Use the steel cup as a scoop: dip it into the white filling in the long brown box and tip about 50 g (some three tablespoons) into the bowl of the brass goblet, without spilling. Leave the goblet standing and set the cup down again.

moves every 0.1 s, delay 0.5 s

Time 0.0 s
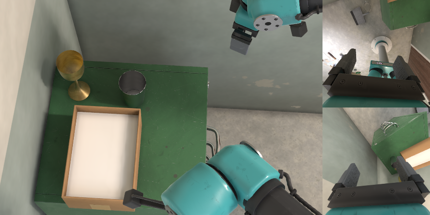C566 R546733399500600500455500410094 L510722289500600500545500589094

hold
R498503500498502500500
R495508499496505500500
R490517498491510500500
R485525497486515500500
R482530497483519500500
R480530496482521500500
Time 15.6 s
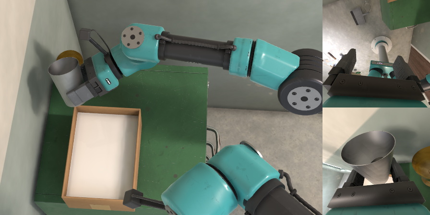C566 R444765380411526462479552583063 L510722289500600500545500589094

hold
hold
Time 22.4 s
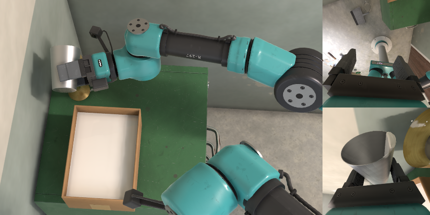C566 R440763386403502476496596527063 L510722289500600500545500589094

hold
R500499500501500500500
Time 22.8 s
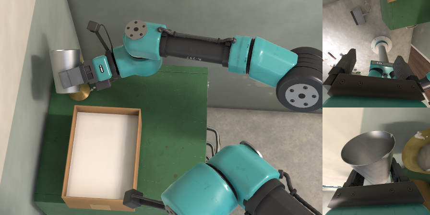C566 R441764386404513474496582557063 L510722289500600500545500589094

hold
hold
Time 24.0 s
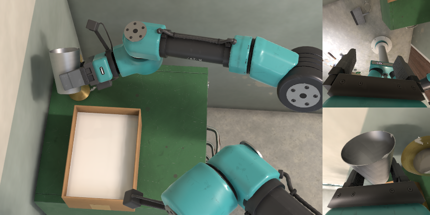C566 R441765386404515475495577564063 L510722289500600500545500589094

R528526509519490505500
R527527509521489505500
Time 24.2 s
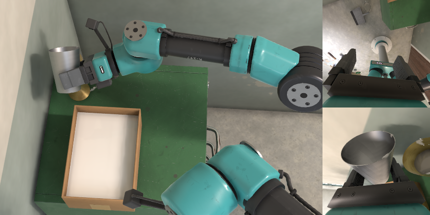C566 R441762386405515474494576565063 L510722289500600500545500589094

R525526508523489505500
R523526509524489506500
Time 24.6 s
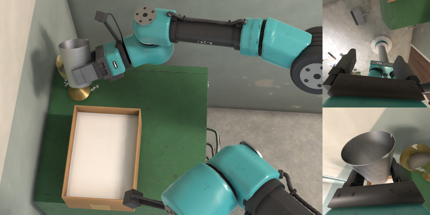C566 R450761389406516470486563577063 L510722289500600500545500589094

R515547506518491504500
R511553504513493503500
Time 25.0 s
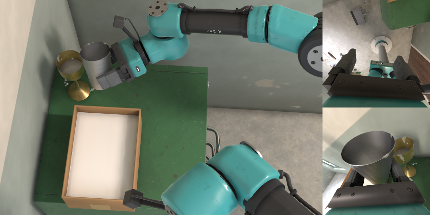C566 R461772393410520461468532589063 L510722289500600500545500589094

R502527501
R501519500501500500500
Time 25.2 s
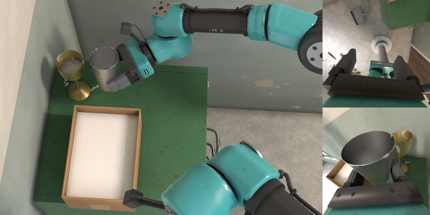C566 R465780395412523457460515590063 L510722289500600500545500589094

R500513500
R500511500
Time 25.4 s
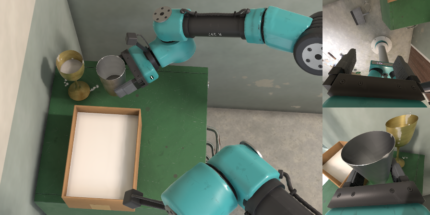C566 R467792396414525455455505589063 L510722289500600500545500589094

R501509500
R500508500
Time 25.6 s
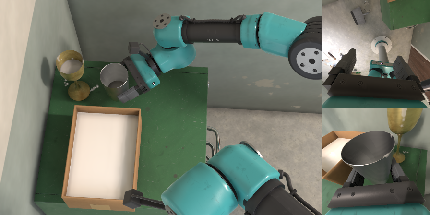C566 R468801396415526454453501588063 L510722289500600500545500589094

R500506500
R500505500
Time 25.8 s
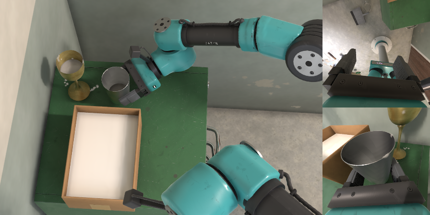C566 R468805396415526454453500588063 L510722289500600500545500589094

hold
hold
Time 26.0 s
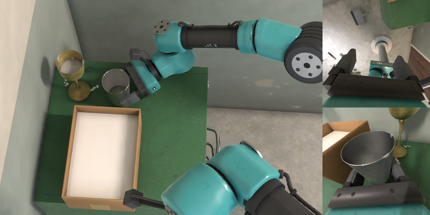C566 R468808396415526455453500588063 L510722289500600500545500589094

hold
R500500500500500501531
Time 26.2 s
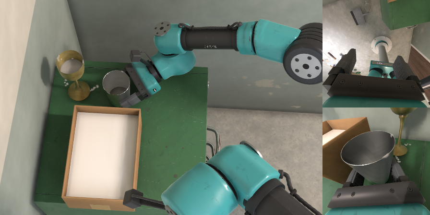C566 R468809396415526455453500588063 L510722289500600500545500589094

hold
R500500500500500500500
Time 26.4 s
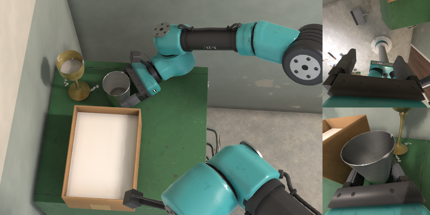C566 R468810396415526455453500588063 L510722289500600500545500589094

R500500500
hold
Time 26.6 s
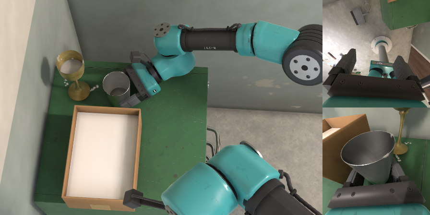C566 R468811396415526455453500588063 L510722289500600500545500589094

hold
R502500501
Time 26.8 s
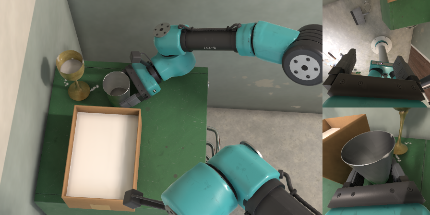C566 R468811396415526455453500588066 L510722289500600500545500589094

R505499503
R512496506
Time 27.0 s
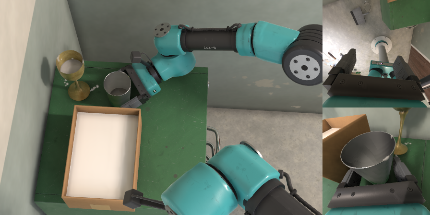C566 R468811396415526455453500588084 L510722289500600500545500589094

R520492510
R526485514
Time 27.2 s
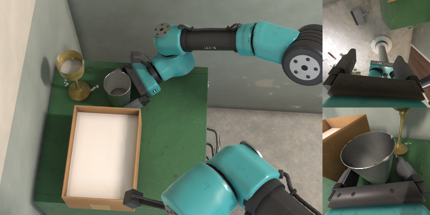C566 R468811396415526455453500588094 L510722289500600500545500589094

R529479515
R529475514
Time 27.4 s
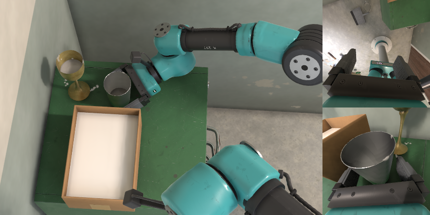C566 R469811396415526455453500588094 L510722289500600500545500589094

R527472513
R520475510
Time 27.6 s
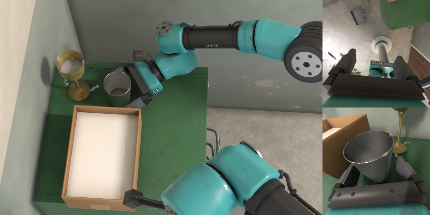C566 R471810398415526455453500588094 L510722289500600500545500589094

R514482507
R508490504
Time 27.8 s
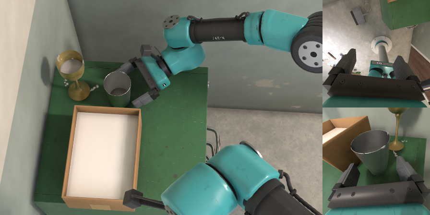C566 R476807401415526455453500588094 L510722289500600500545500589094

hold
hold
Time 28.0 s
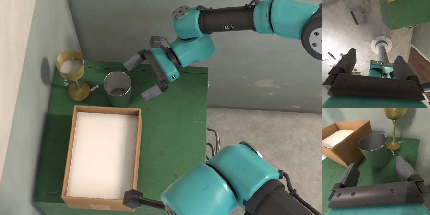C566 R483802404415526455453500588094 L510722289500600500545500589094

hold
hold
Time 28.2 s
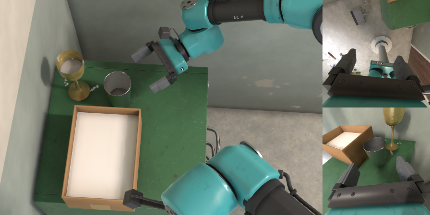C566 R487796407415526455453500588094 L510722289500600500545500589094

hold
hold
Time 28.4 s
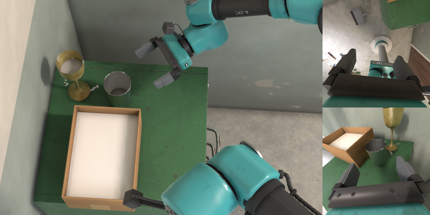C566 R489793408415526455453500588094 L510722289500600500545500589094

hold
hold
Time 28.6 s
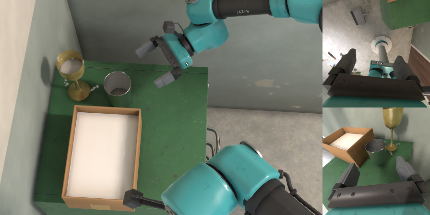C566 R489793408415526455453500588094 L510722289500600500545500589094

hold
hold
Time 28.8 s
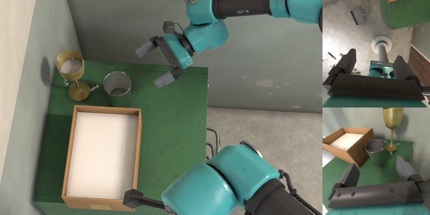C566 R489793408415526455453500588094 L510722289500600500545500589094

hold
hold
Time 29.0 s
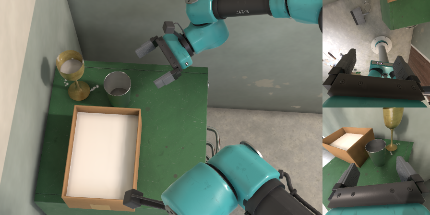C566 R489793408415526455453500588094 L510722289500600500545500589094

hold
hold
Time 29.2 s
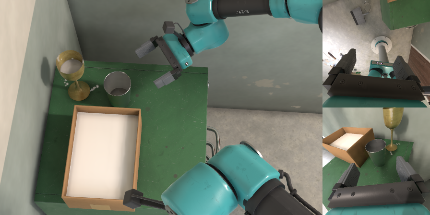C566 R489793408415526455453500588094 L510722289500600500545500589094

hold
hold
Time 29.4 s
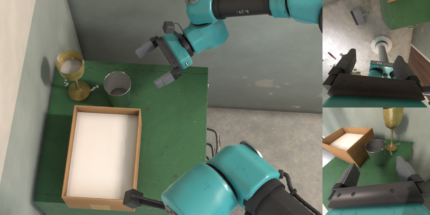C566 R489793408415526455453500588094 L510722289500600500545500589094

hold
hold
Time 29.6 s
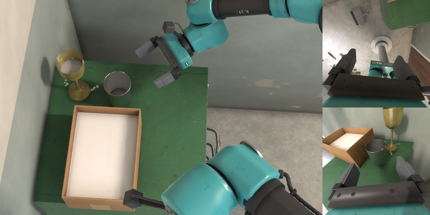C566 R489793408415526455453500588094 L510722289500600500545500589094

hold
hold
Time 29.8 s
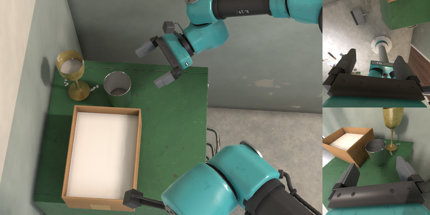C566 R489793408415526455453500588094 L510722289500600500545500589094

done
